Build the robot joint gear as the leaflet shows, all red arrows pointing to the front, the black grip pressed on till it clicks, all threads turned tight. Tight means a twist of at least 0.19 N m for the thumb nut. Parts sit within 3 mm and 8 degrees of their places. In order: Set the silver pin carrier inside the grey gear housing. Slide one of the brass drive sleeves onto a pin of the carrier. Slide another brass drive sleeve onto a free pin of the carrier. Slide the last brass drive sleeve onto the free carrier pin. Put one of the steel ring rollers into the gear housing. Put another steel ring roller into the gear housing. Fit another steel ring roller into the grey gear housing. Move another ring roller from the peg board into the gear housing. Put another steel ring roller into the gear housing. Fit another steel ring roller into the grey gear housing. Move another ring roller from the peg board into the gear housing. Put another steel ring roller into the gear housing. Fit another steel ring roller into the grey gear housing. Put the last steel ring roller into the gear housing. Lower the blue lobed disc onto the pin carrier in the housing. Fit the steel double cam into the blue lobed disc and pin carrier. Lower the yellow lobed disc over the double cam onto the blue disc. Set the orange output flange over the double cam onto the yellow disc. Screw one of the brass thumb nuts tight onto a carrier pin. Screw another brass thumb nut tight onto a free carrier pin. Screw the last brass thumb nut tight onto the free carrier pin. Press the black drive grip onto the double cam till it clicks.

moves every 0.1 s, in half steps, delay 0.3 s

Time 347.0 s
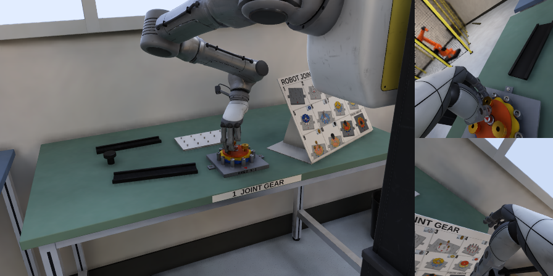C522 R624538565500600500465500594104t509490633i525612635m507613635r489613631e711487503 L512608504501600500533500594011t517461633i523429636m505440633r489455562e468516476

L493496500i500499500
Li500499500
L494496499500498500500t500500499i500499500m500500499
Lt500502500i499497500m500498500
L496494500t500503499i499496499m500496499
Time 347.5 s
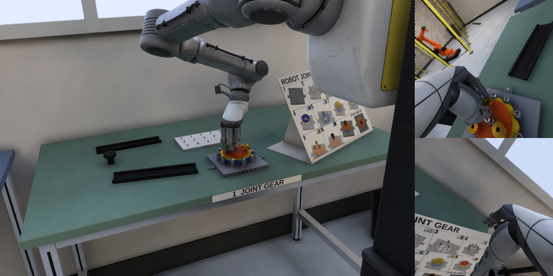C522 R624538565500600500465500594104t509490633i525612635m507613635r489613631e711487503 L511608504501600500533500594015t516464633i523427636m505438634r489455562e468515476

L497492498t500503500i500498500
L497492498t500501500i500501500
L499494497
L501494498500498500500i500503500m500501500
L499494497500492500500t500502500i501503500m501499501r500501502
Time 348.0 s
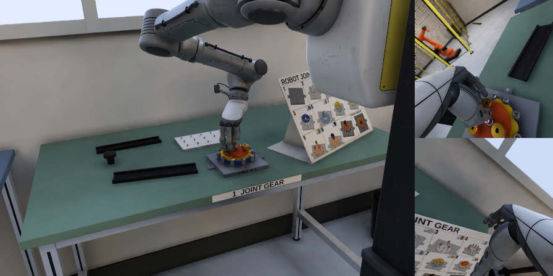C522 R624538565500600500465500594104t509490633i525612635m507613635r489613631e711487503 L511607504501600500533500594023t516467633i523424635m504433633r489455562e467515476

L499496497500458500500t499503501i502502500m501497502r500501505e491500492
L498500496500420500500r500501505
L495500497500400500500m501497501r500501505
L495498497500402500500i501500500r500500504e458508457
L497498498501436498500m501498501r500500503
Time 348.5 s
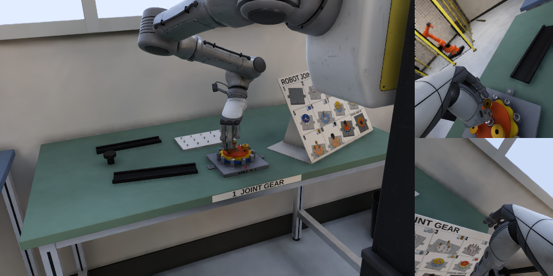C522 R624538565500600500465500594104t509490633i525612635m507613635r489613631e711487503 L511606504500600500521500598023t515469633i524427636m505432634r489456564e466514475

hold
Lr500500501
hold
L499500497t500498500i500503500m500502500
L496506495t501495500i500506500m500505500
